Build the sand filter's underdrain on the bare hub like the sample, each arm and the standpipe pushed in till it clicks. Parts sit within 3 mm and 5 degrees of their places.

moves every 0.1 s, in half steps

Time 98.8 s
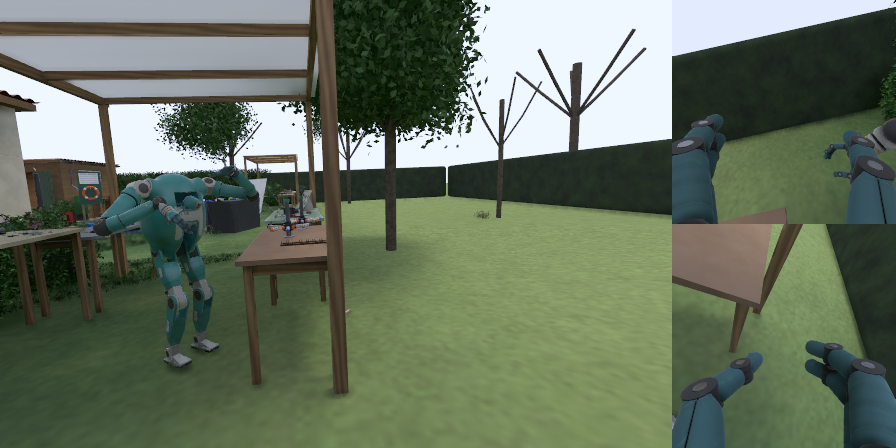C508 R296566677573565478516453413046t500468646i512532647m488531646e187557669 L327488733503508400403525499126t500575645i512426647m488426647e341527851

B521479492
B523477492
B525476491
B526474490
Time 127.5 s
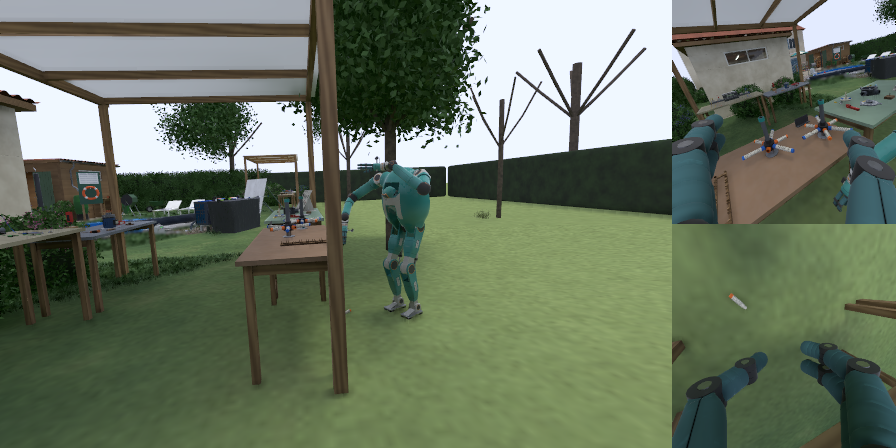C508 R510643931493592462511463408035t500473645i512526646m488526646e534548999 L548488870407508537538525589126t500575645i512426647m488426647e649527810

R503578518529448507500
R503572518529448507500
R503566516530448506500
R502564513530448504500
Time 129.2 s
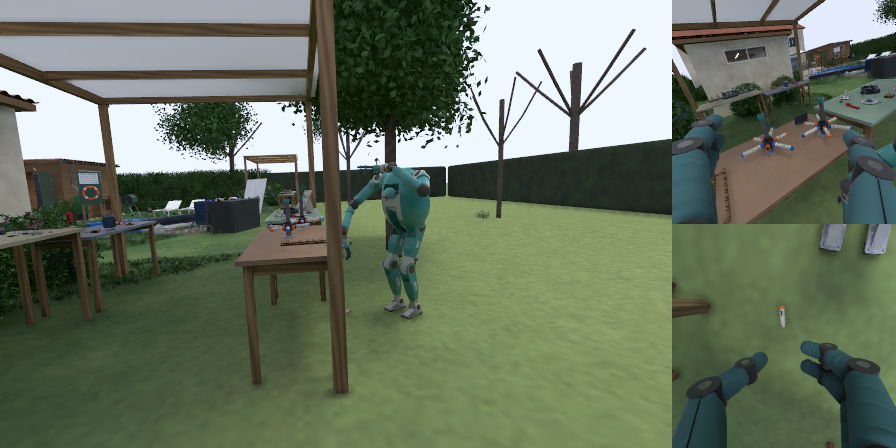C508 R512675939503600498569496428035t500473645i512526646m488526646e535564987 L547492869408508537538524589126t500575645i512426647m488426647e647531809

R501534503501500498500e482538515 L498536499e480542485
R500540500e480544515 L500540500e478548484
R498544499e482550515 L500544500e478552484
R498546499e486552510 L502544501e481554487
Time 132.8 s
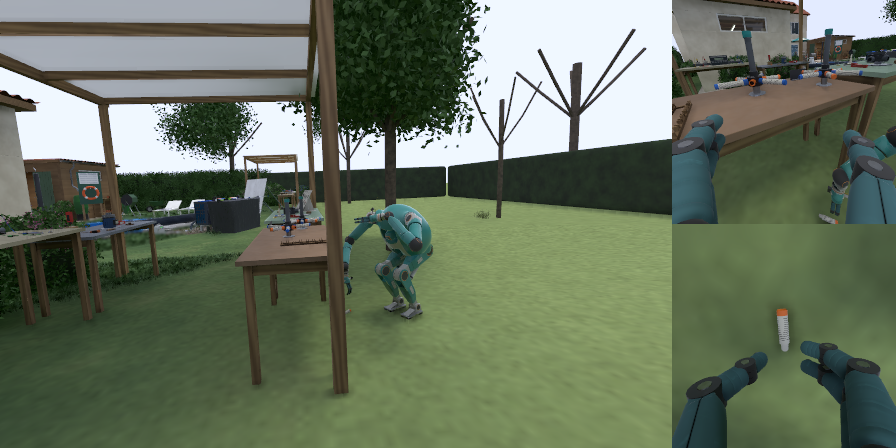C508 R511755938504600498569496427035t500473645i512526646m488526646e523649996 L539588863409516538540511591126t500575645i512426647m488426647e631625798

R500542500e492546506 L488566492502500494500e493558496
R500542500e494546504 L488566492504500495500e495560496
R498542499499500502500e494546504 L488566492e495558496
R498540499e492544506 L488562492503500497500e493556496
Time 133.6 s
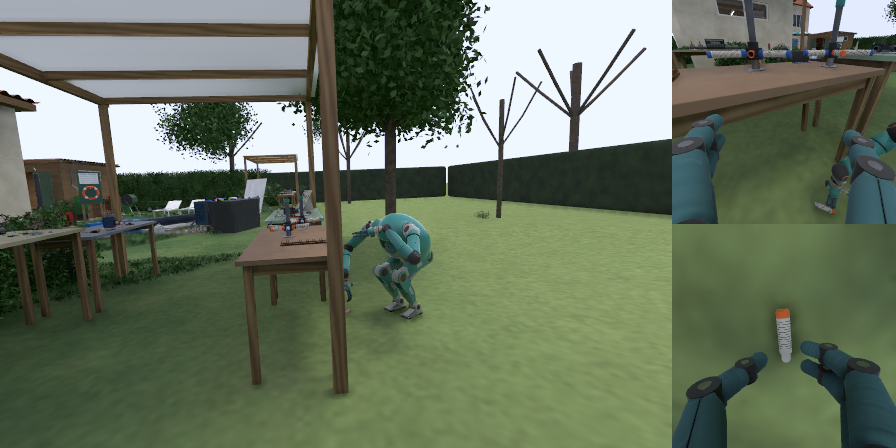C508 R511771938503600497569496427035t500473645i512526646m488526646e520666998 L534612860410520539541505591126t500575645i512426647m488426647e627648796

Re500512500 L497514497e501512498
hold
hold
E586500
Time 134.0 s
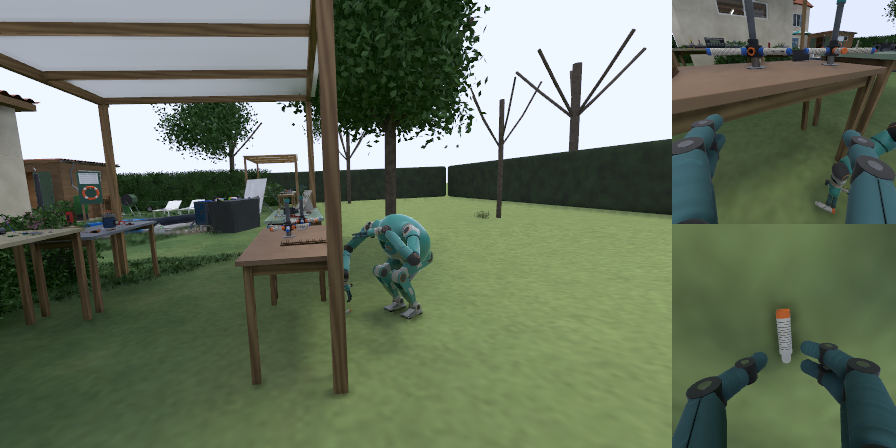C508 R510771938503600498569496427035t500473645i512526646m488526646e520668999 L534613860410520539541505591126t500575645i512426647m488426647e627649796

hold
hold
hold
hold
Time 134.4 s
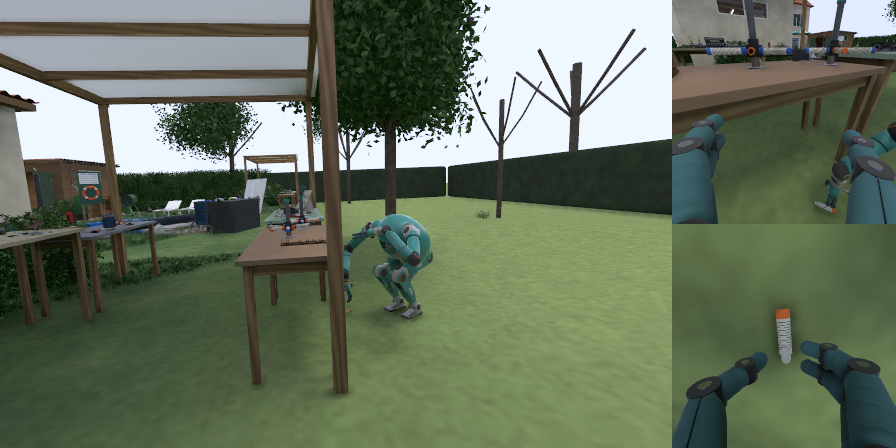C508 R511771938503600497569496427035t500473645i512526646m488526646e520668999 L534613860410520539541505591126t500575645i512426647m488426647e627649796

hold
R500514500
R501528498
R501544498500498500500
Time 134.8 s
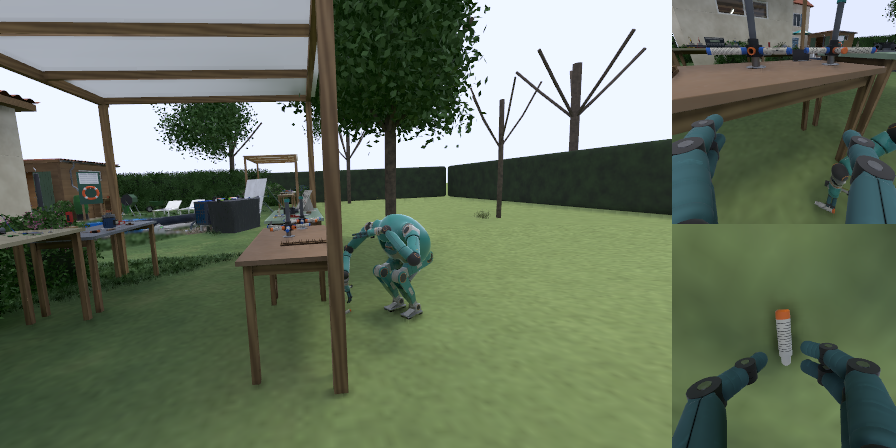C508 R511774937503600497569496428035t500473645i512526646m488526646e521669997 L534613860410520539541505591126t500575645i512426647m488426647e627649796

R498554499
R500564497499498502500
R500568497
R501560498502498501500
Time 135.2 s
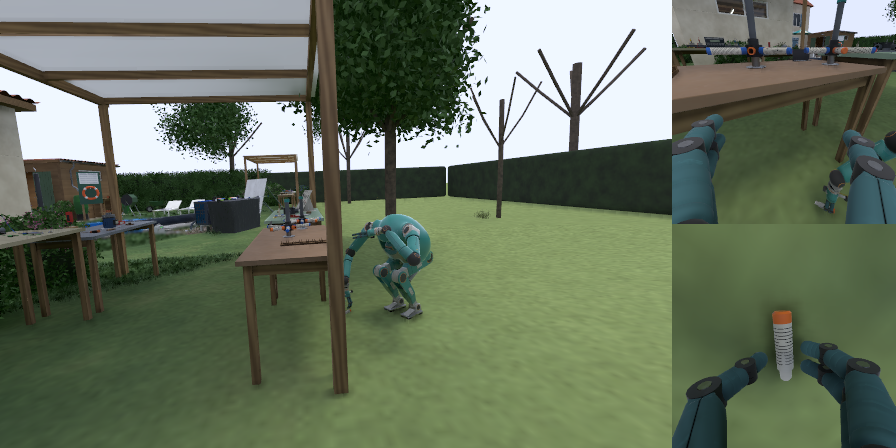C508 R510787937502600497570496428035t500473645i512526646m488526646e524676990 L534613860410520539541505591126t500575645i512426647m488426647e627649796

R501550498
R503540500
R502530501
R500520500
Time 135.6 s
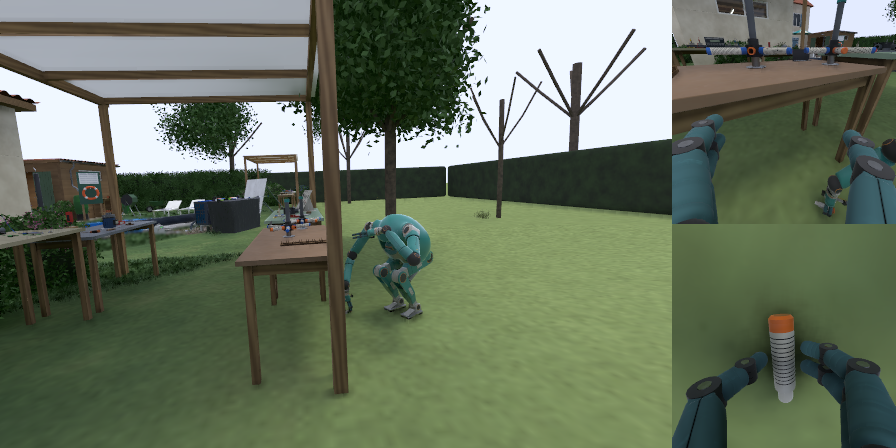C508 R511796936502600498570497429035t500473645i512526646m488526646e528681983 L534613860410520539541505591126t500575645i512426647m488426647e627649796

R500512500
R500508500
hold
R500502500
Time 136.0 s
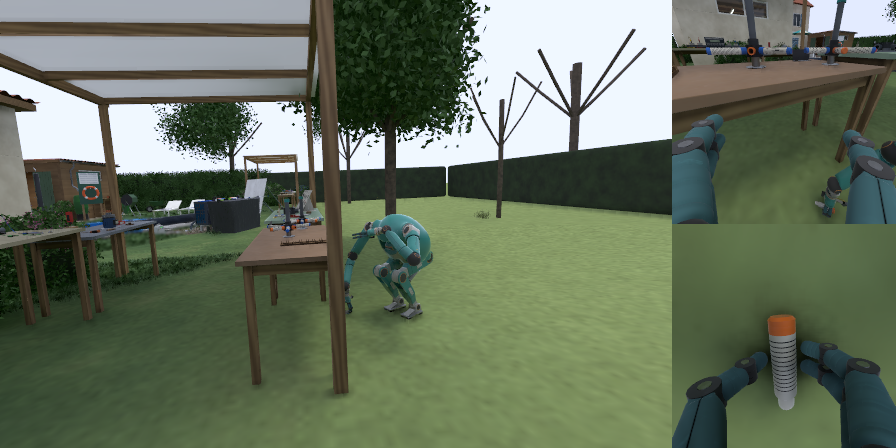C508 R511798936502600498570497429035t500473645i512526646m488526646e528681981 L534613860410520539541505591126t500575645i512426647m488426647e627649796

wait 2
Rt500505500i500496500m500495500
hold
Rt500505500
Rt500505500i500496500m500495500
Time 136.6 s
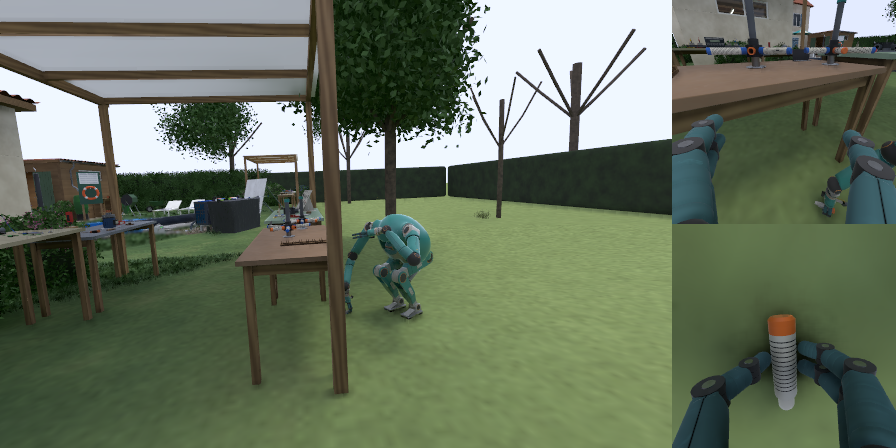C508 R511798936502600498570497429028t500477645i512523646m488522646e528681981 L534613860410520539541505591126t500575645i512426647m488426647e627649796

Rt500505500i500496500m500496500
Rt500502500m500499500
Ri500501500
Rt500515494i500490497m500489496
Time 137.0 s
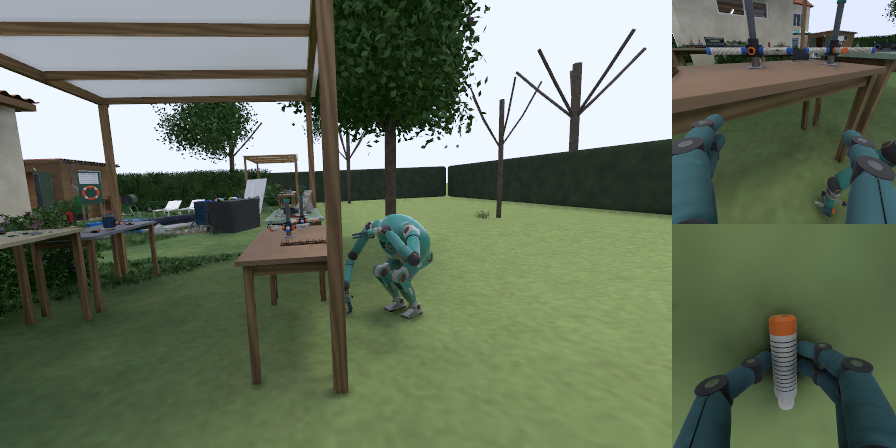C508 R511798936502600498570497429024t500479646i512521646m488521647e528681981 L534613860410520539541505591126t500575645i512426647m488426647e627649796

Rt500528486i500480492m500478491
Rt500535479i500472488m500471487
Ri500472488m500471487
Rt500533481
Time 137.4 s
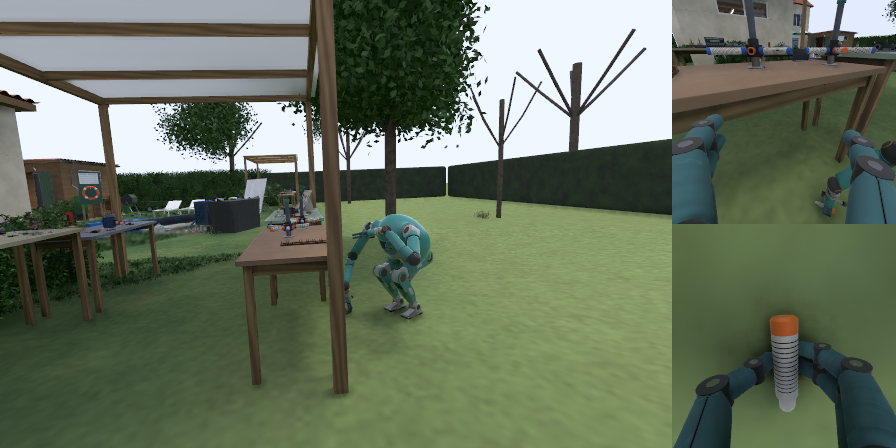C508 R511798936502600498570497429019t500483644i512520646m488519646e528682981 L534613860410520539541505591126t500575645i512426647m488426647e627649796

R500498500
R500492500
R500480500
R500468500
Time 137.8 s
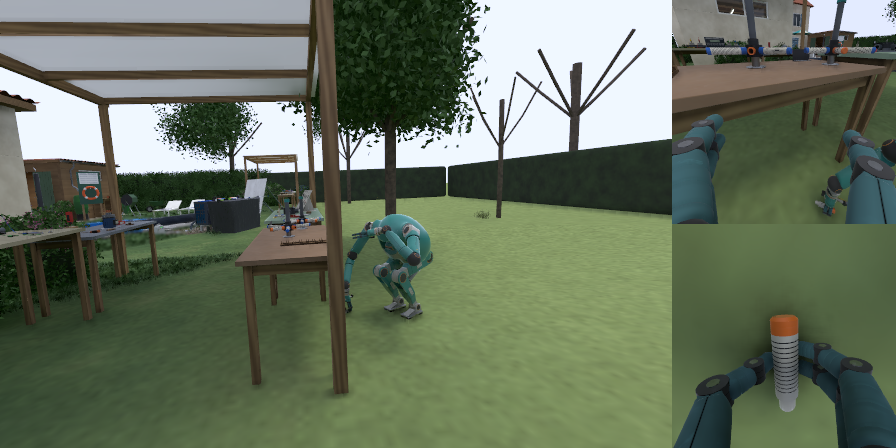C508 R511795936502600498570497429019t500483644i512520646m488519646e528681983 L534613860410520539541505591126t500575645i512426647m488426647e627649796

R498454499
R498438499
R500428500
R500424500
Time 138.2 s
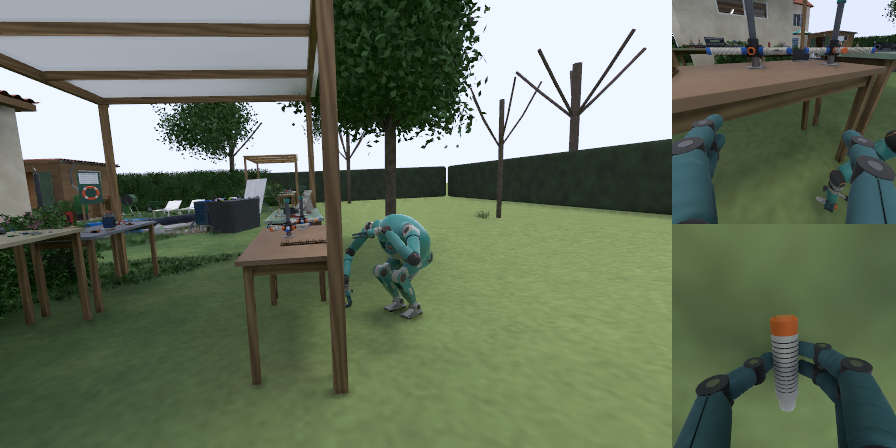C508 R511784936502600498570497429019t500483644i512520646m488519646e524675992 L534613860410520539541505591126t500575645i512426647m488426647e627649796

R500428497
R501440498
R500454500
R500470500
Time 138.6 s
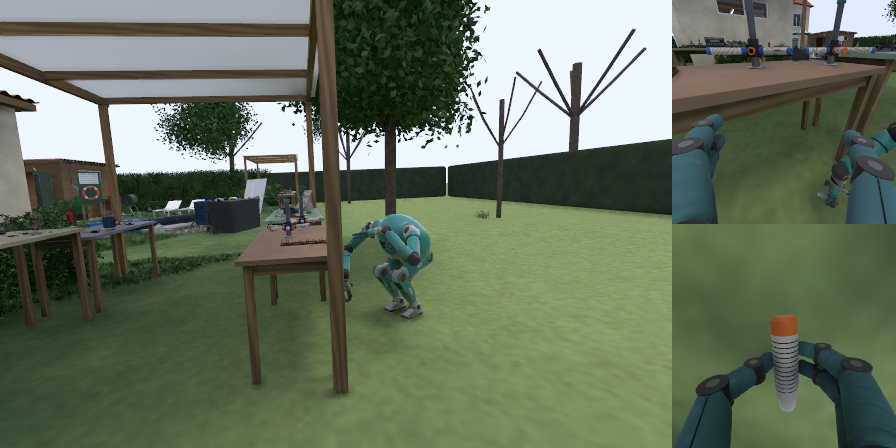C508 R511770936502600498570497429019t500483644i512520646m488519646e520668998 L534613860410520539541505591126t500575645i512426647m488426647e627649796

R500484500
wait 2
Rt500532482i500472487
hold
R500498500 L502498501
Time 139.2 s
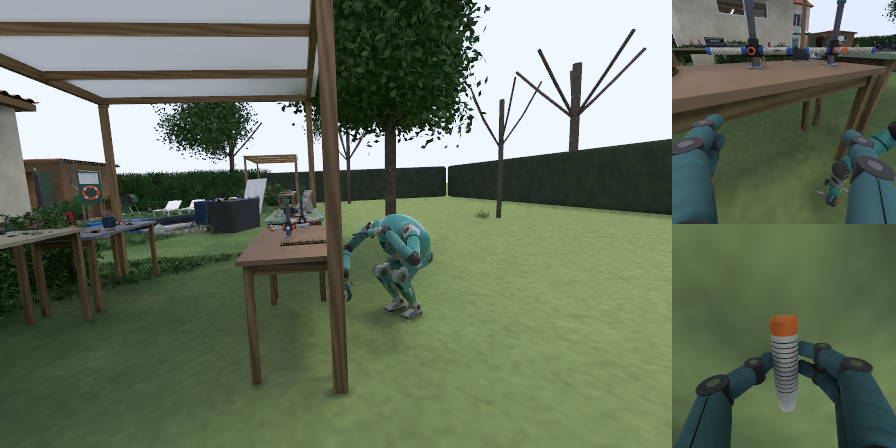C508 R511768936502600498570497429019t500483644i512520646m488519646e519667999 L534613860410520539541505591126t500575645i512426647m488426647e627649796

R500492500 L502494501
R498486499e500484500 L502486501e503486502
R498480499e504476498 L500478500e508476506
R498472499e508470499 L502472501e513470506
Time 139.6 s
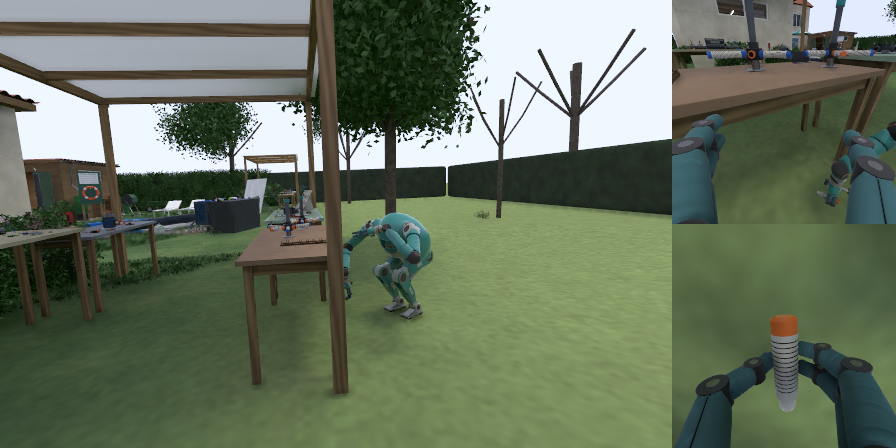C508 R510765936502600498570497429019t500483644i512520646m488519646e519664999 L534610860410520539541505591126t500575645i512426647m488426647e627646796

R502468501e509468501 L500468500e513466506
R500460500499500502500e510460500 L500460500e511458508
R498454499e510454500 L502454501e513452509
R498450499e508452499 L502450501e513448506
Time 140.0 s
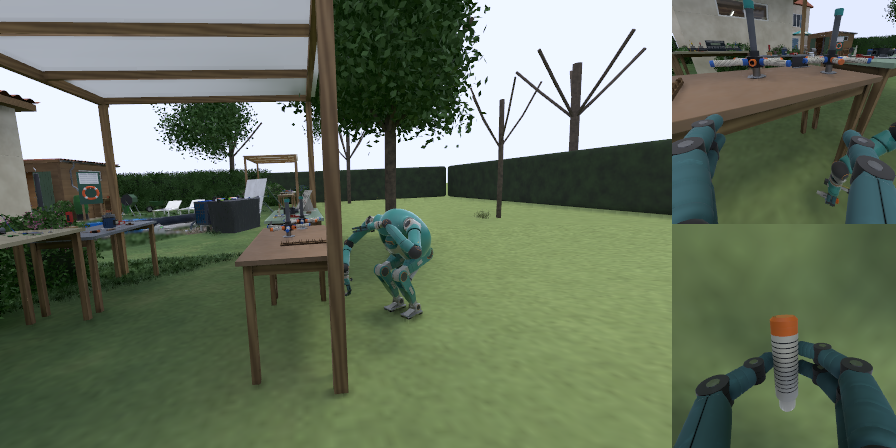C508 R510755936501600497570497429019t500483644i512520646m488519646e521656999 L534600860410520539541505591126t500575645i512426647m488426647e629637798

R501446498e506450502 L499444502e508444506
R500448500e507452500 L499448502499500502500e510446507
R499454502e508454499 L500454500e513450506
R499458502e508456499 L501458498e513454506
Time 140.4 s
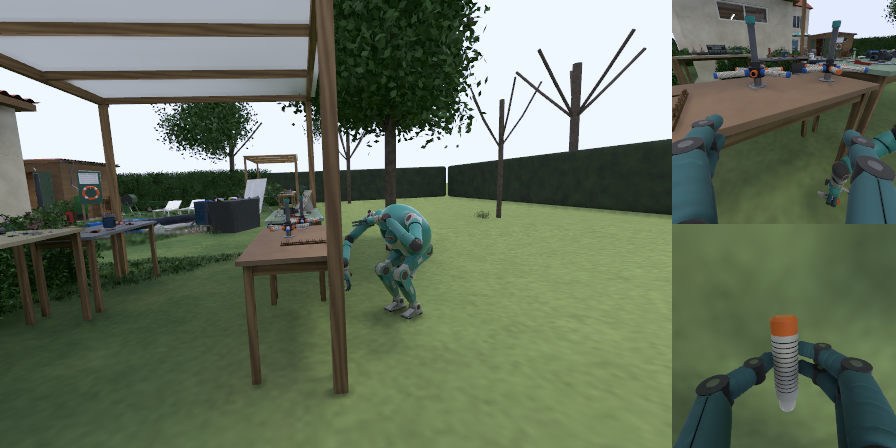C508 R510746936501600497570497429019t500483644i512520646m488519646e523645999 L534590860410520539541506591126t500575645i512426647m488426647e631625799

R501462498e510460497 L500462500e511458508
R501460498e510460497 L500462500e511456508
R500458500e508458499 L500460500e510454507
R499456502e507456500 L500456500e508454506
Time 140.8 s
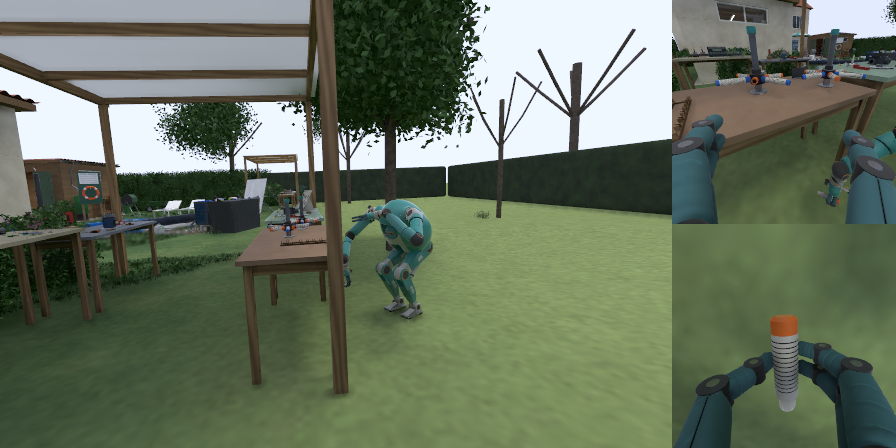C508 R510736936501600497570497429019t500483644i512520646m488519646e525636998 L534581860410520539541506591126t500575645i512426647m488426647e634615801

R500460500e507458497 L500458500e508456506
R500462500e507460497 L500462500e508458506
R500458500e506458499 L498458499e507456505
R500458500e506458499 L500458500e507456505
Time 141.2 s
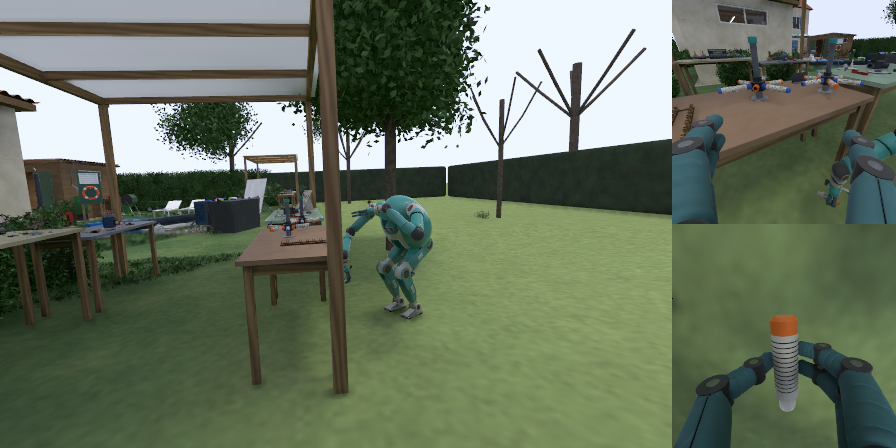C508 R510727936501600497570497429019t500483644i512520646m488519646e526627998 L534571860410520539541506591126t500575645i512426647m488426647e635606802

R500458500e506458499 L500458500e505454503
R500458500e506460499 L498460499e505456503
R500460500e506460499 L498460499e505456503
R500458500e504458501 L500456500e505456503
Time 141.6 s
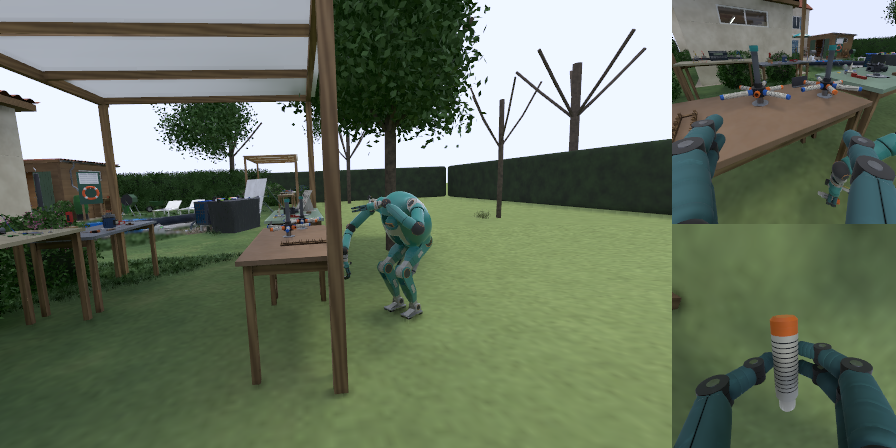C508 R510719936501600497570497429019t500483644i512520646m488519646e527619998 L534564860410520539541506591126t500575645i512426647m488426647e636596803

R500458500e504458501 L500456500e505454503
R500456500e504458501 L500456500e503454502
R500456500e504458501 L500458500e503456502
R498458499t500531483i500471486m500470486e503460500 L500460500e505458503
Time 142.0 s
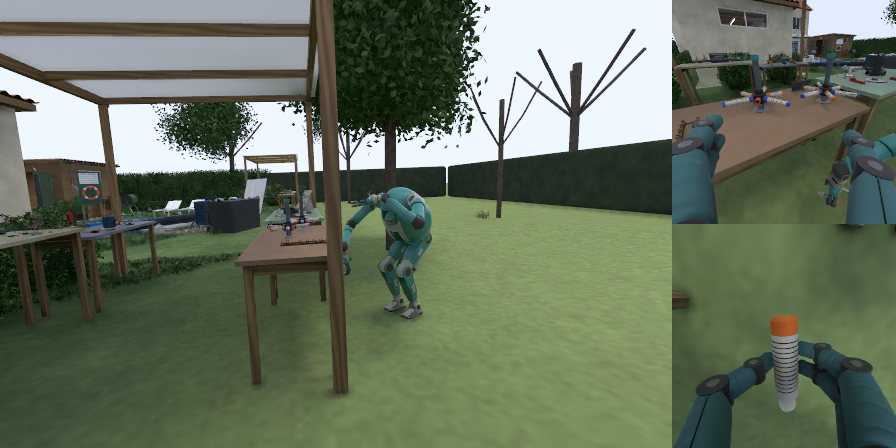C508 R510708936501600497570497429019t500483644i512520646m488519646e528610998 L534553860410520539541506591126t500575645i512426647m488426647e637586803

R498458499e503458500 L500458500e503456502
R498458499e503458500 L500456500e503454502
R498456499e504458501 L500454500e503452502
R500458500e504460501 L500458500e505456503
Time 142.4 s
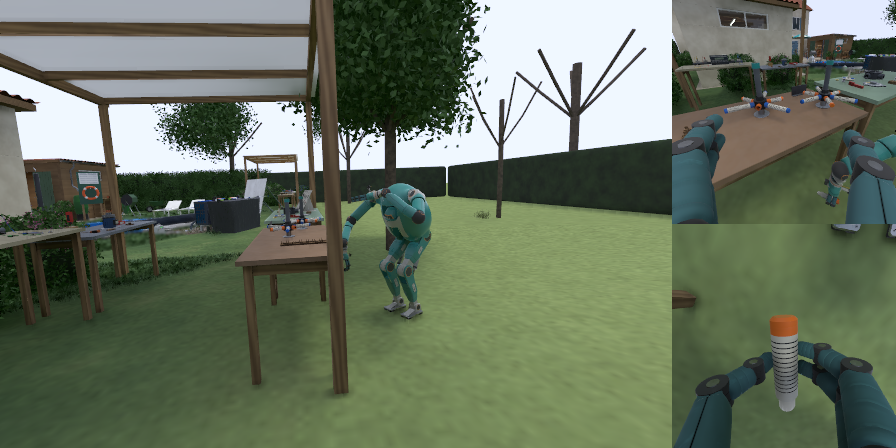C508 R509699936501600497570497429019t500483644i512519646m488519646e529601997 L534544860410520539541506591126t500575645i512426647m488426647e638577804

R500456500e504458501 L500458500e505456503
R500460500e506458499 L500460500e508456503
R498460499e507458497 L502458501e509454504
R498458499e507456497 L502458501e508452506
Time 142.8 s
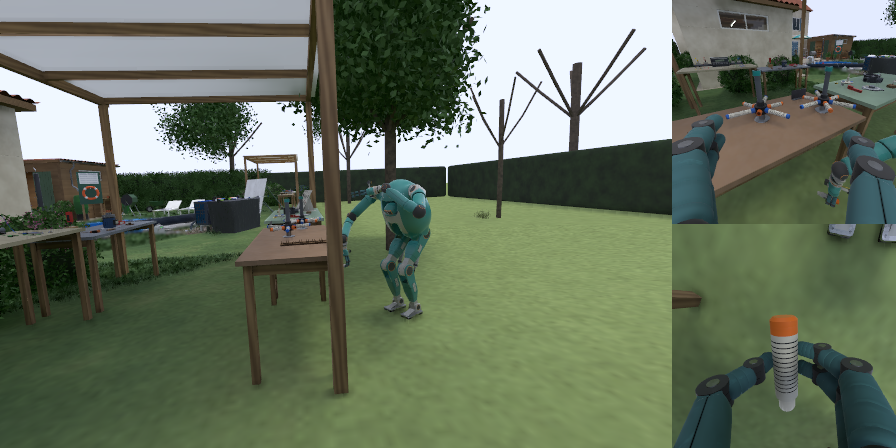C508 R509690935501600497570497429019t500483644i512519646m488519646e530592997 L534535860410520539541506591126t500575645i512426647m488426647e639567805

R497452498499500502500e507454497 L500454500e508450506
R498454499e508454499 L500454500e510448507
R500456500e511454495 L502454501e511448508
R500458500e512454494 L500456500e513448509
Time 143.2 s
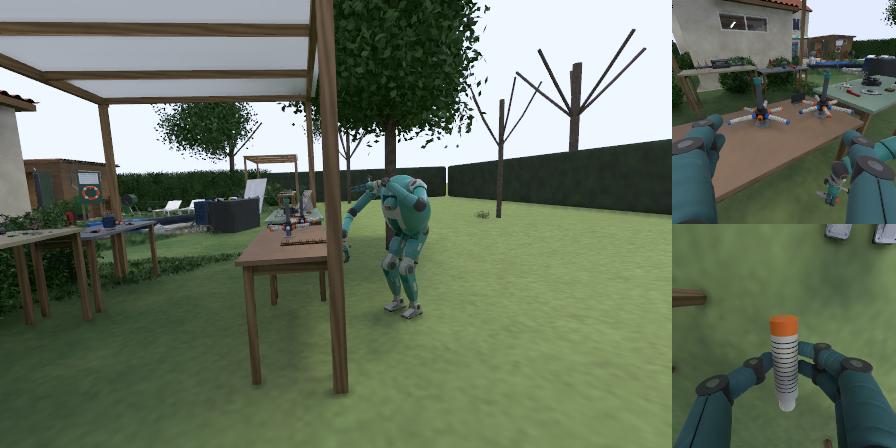C508 R509680935500600497570497429019t500483644i512519646m488519646e532582996 L534525860410520539541506591126t500575645i512426647m488426647e641556806

R500458500e513456492 L500458500499500502500e515448510
R500458500e516456492 L502460501e516450512
R502462501e520458490 L500462500500500500500e517450514
R502466501e523460485 L500466500e518448516
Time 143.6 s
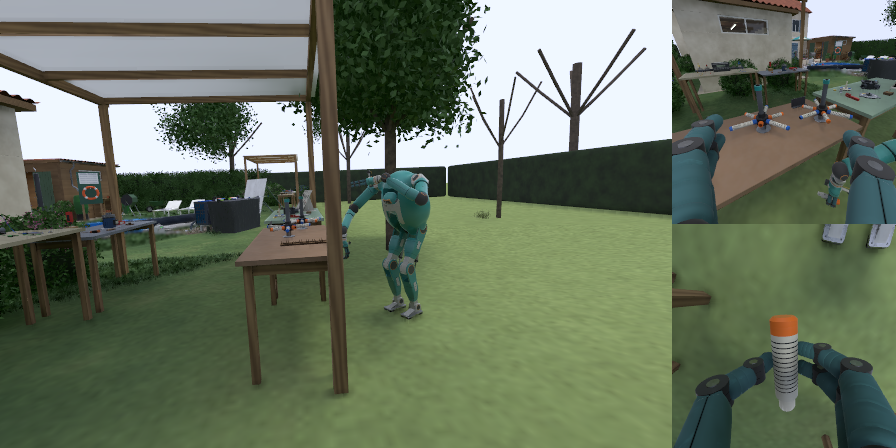C508 R509672935500600497571497429019t500483644i512519646m488519646e535573994 L534516860410519539541506591126t500575645i512426647m488426647e644545809

R503472502e527462480 L500474500501500498500e522452518
R505480503501502498500e527468480 L498480499e519460518
R507486505e522480486 L498488499501500498500e512472514
R508496506501500498500e513494495 L497500498e507486507
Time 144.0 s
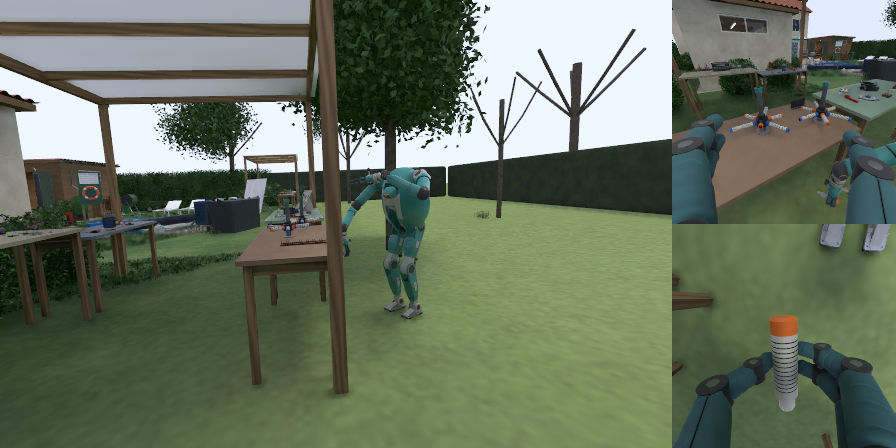C508 R510668936501600497570497429019t500483644i512519646m488519646e540566990 L534513860410520539541505591126t500575645i512426647m488426647e648536812

R507500505501500498500e507502500 L497502498501500498500
R502500501 L498500499
R498498499
hold
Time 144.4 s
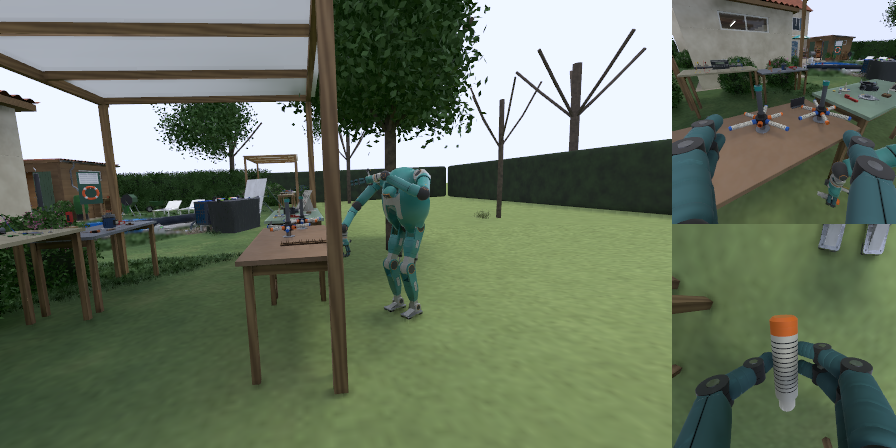C508 R511669937502600498570497429019t500483644i512519646m488519646e542567990 L534514860410520539541504591126t500575645i512426647m488426647e648536813

hold
R496478495497500500500
R500460490492502501500
R500446483479510505500
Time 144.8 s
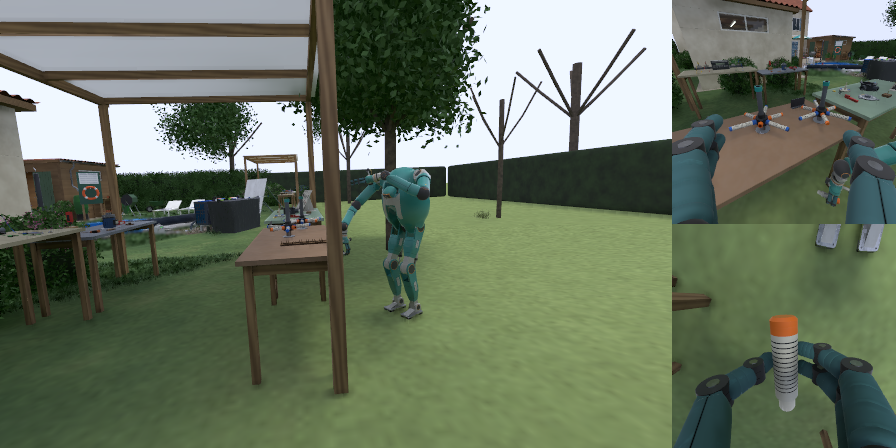C508 R511664935501600493569494428019t500483644i512519646m488519646e541565994 L534514860410520539541505591126t500575645i512426647m488426647e648536813

R503438475468516507500
R506428467458520507500
R509422457453524508500
R510416451449530506500
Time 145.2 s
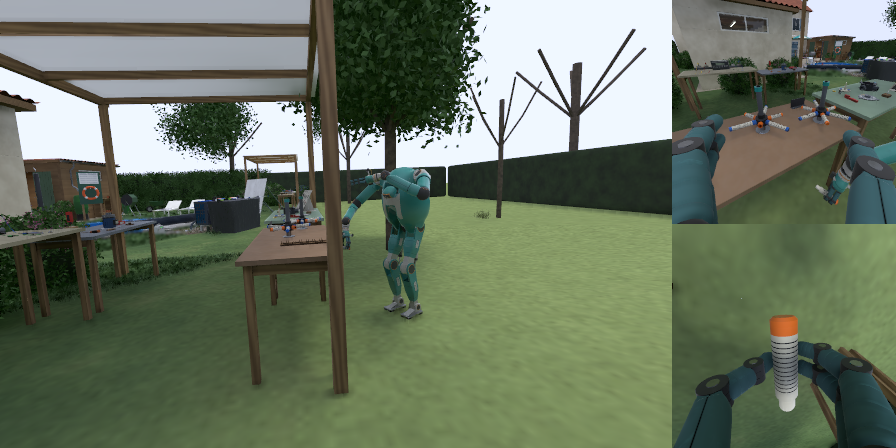C508 R513648927492593464557474422019t500483644i512519646m488519646e543563999 L534514860410520539541505591126t500575645i512426647m488426647e648536813

R515408444450532501500
R518402444455532498500
R519398442460532494500
R522398442468532490500
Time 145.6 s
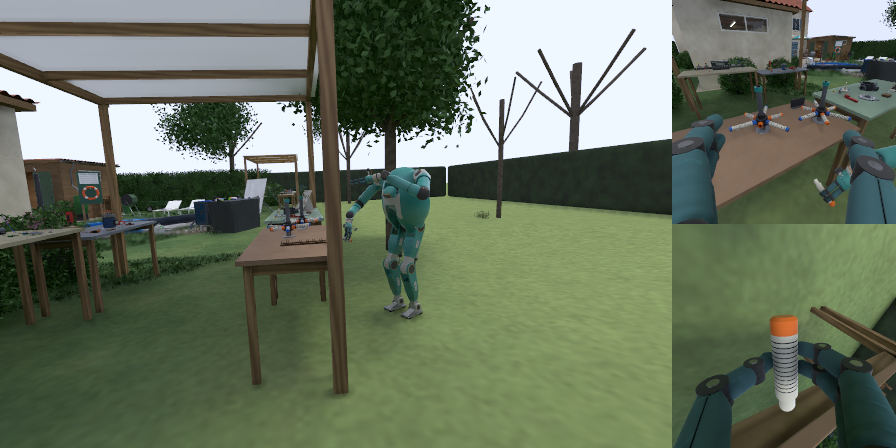C508 R516629916484580442539451422019t500483644i512519646m488519646e550565999 L534514860410520539541505591126t500575645i512426647m488426647e648536813

R523394443472532485500
R524394449476532483500
R524390453480534481500
R525390454483534476500e515530459
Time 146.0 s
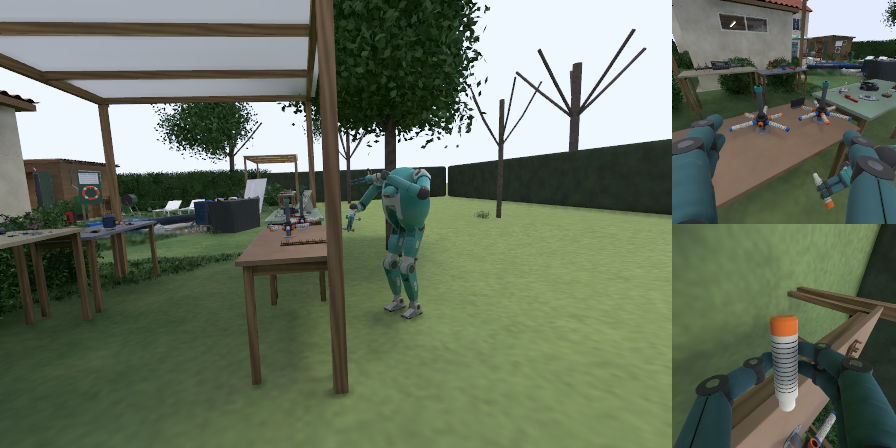C508 R521603904478570432509432427019t500483644i512519646m488519646e555570999 L534514860410520539541505591126t500575645i512426647m488426647e648536813

R524392456484534474500e507528446
R522400462486530475500e497522442
R516414470489524477500e491512444
R511432478492516484500
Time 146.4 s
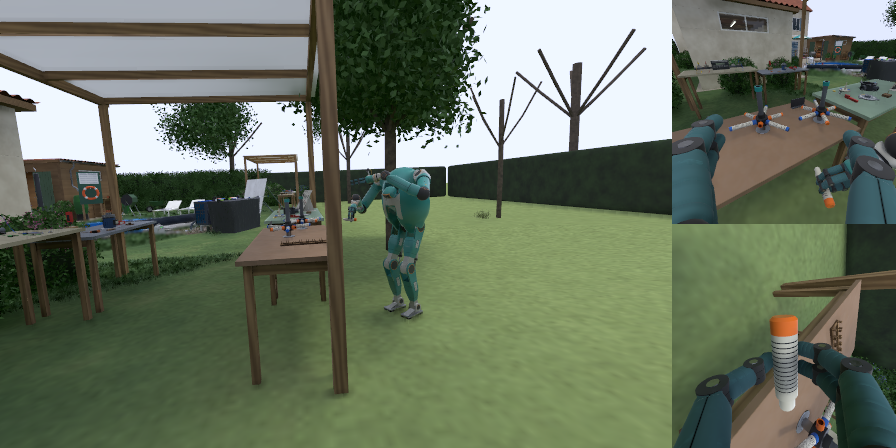C508 R525582897476568431482427434019t500483644i512519646m488519646e555575999 L534514860410520539541505591126t500575645i512426647m488426647e648536813

R508450486496510492500
R505476493
R501490496498500499500
hold
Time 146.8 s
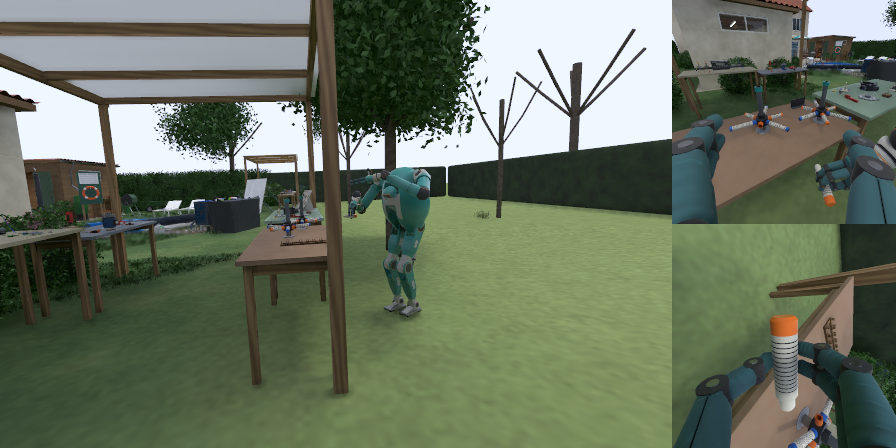C508 R526578896476568431478427436019t500483644i512519646m488519646e553574999 L534514860410520539541505591126t500575645i512426647m488426647e648536813

hold
Rt500531484i500471486
B505500499
B514499498
B525498497
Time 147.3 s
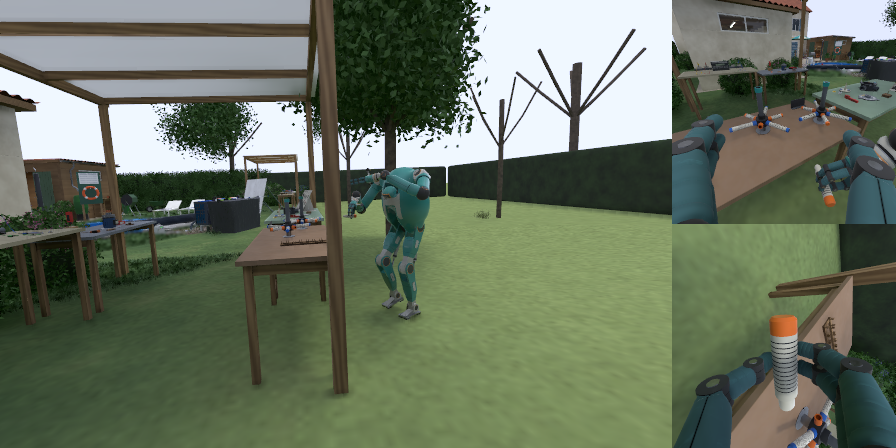C508 R525577895476568430478426436019t500482645i512519645m488519646e551574999 L532513859410520539541505591126t500575645i512426647m488426647e646536811

L493504495 B536497496
R496502499 B545496494
B552495493
B558494492
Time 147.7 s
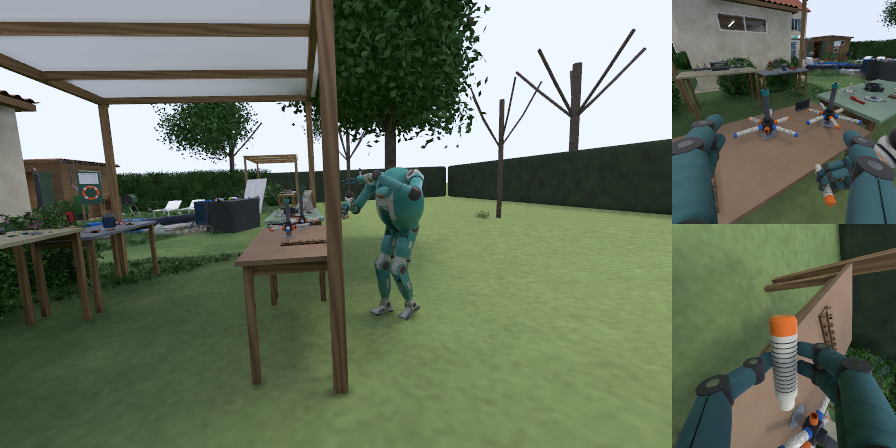C508 R510578889475568431477426436019t500482645i512519645m488518646e537574992 L518513853411520541542505591126t500575645i512426647m488426647e628536802

B562494492
B566494491
B568494491
B569494491
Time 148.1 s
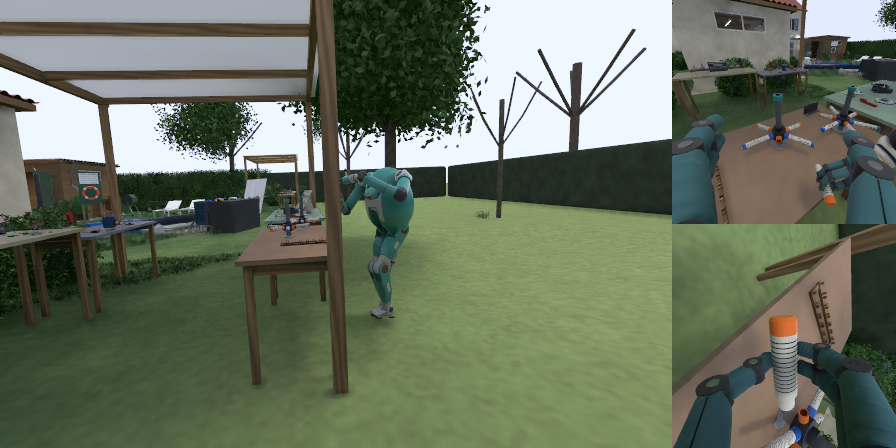C508 R482578877473568432476426437019t500482645i512519645m488518646e514574981 L488513841412520543545505589126t500575645i512426647m488426647e600536788

B567494492
B563494492
B558495492
B552495493
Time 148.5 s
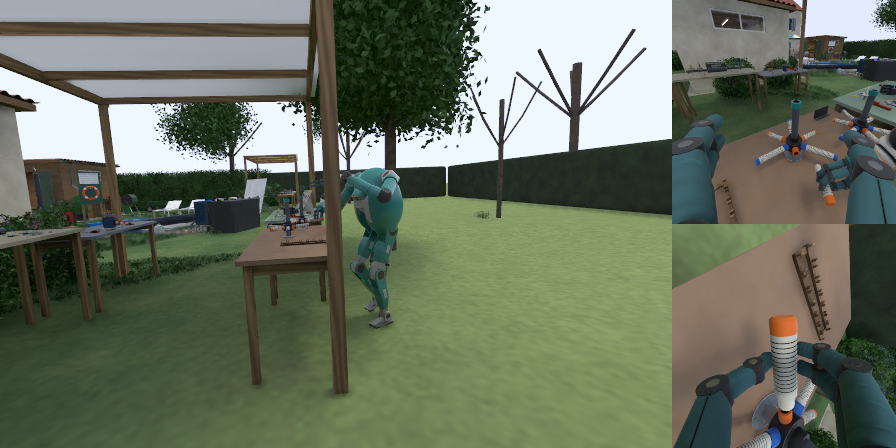C508 R459578868472568432474427437019t500482645i512519645m488518646e491574970 L464514832413520545547505588126t500575645i512426647m488426647e572536775

B544496494
B535497495
B526498497
B516499498
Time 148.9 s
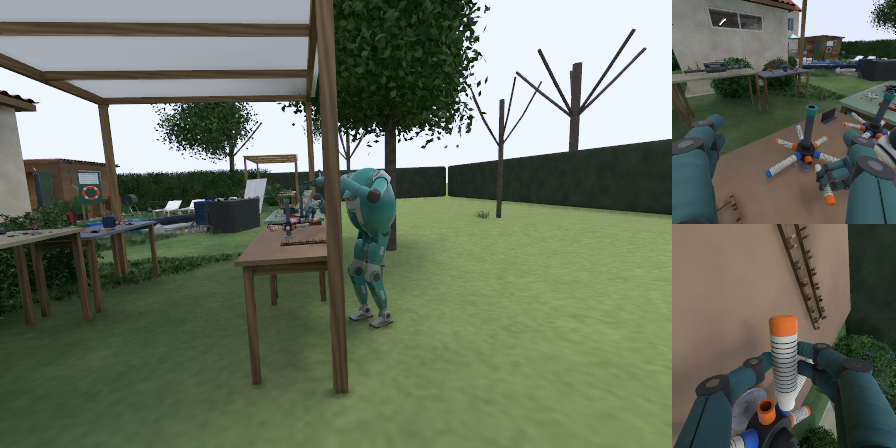C508 R441578862471568433473427438019t500482645i512519645m488518646e477574964 L445514825414520547548505587126t500575645i512426647m488426647e556536768

hold
L503498502
hold
hold
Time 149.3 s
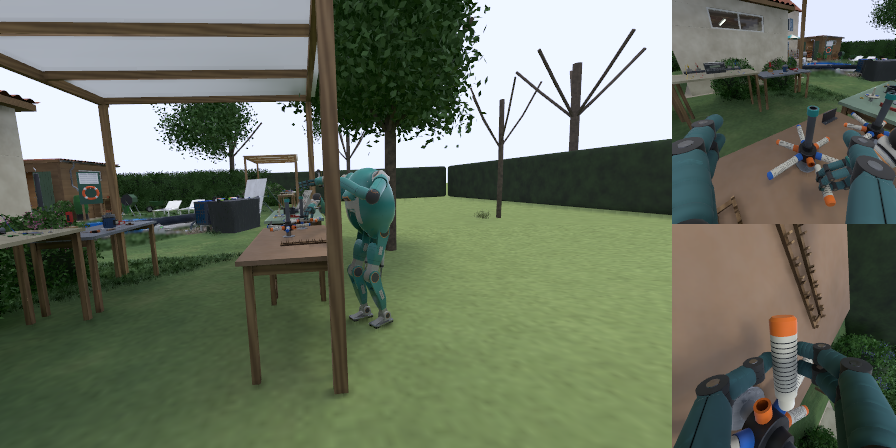C508 R440577861470568433473426438019t500482645i512519645m488518646e476574964 L445513825414520547549505587126t500575645i512426647m488426647e554536768

hold
hold
hold
hold
